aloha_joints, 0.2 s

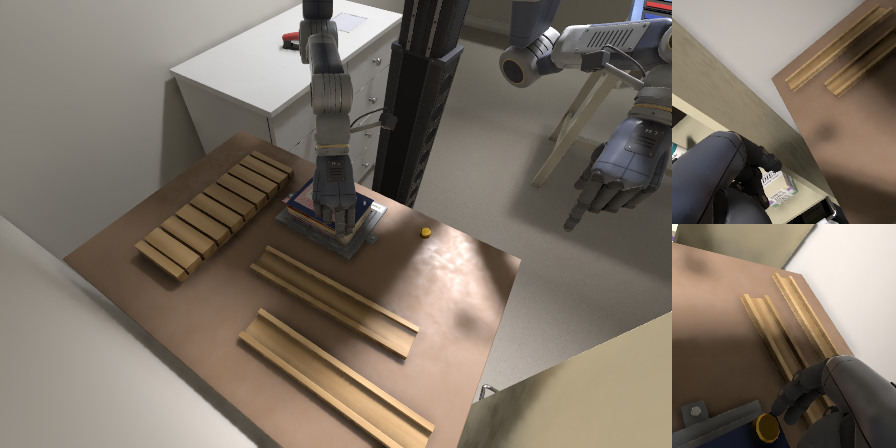R joints -40 18 -6 76 0 -55 2, 426 145 69, 3 2 -100, 72 69 4, 32, tips 16 22 124, 23 70 126, 6 69 125, -10 40 64, -22 40 58. L joints -30 -29 97 114 58 -88 -42, 230 470 190, 0 -1 -100, -99 -11 0, 63, tips 15 7 124, 15 -99 126, 6 -44 74, -10 -40 66, -21 -39 59. Torso joints 753. Base. Camera 742 383 571, -48 -38 -79, -63 77 1
[-0.530, -0.502, 1.693, 1.990, 1.013, -1.529, -0.734, 0.65, 0.015, 0.007, 0.124, 0.015, -0.099, 0.126, 0.006, -0.044, 0.074, -0.010, -0.040, 0.066, -0.021, -0.039, 0.059, -0.690, 0.320, -0.112, 1.321, 0.002, -0.954, 0.036, 0.34, 0.016, 0.022, 0.124, 0.023, 0.070, 0.126, 0.006, 0.069, 0.125, -0.010, 0.040, 0.064, -0.022, 0.040, 0.058, 0.753, 0.000, 0.000, 0.000]

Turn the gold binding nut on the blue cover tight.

[-0.530, -0.503, 1.693, 1.991, 1.013, -1.529, -0.734, 0.66, 0.015, 0.006, 0.124, 0.015, -0.100, 0.126, 0.006, -0.044, 0.074, -0.010, -0.040, 0.065, -0.022, -0.039, 0.059, -0.692, 0.315, -0.113, 1.323, 0.006, -0.946, 0.036, 0.36, 0.014, 0.021, 0.125, 0.023, 0.070, 0.126, 0.006, 0.069, 0.125, -0.010, 0.040, 0.065, -0.022, 0.040, 0.060, 0.753, 0.000, 0.000, 0.000]
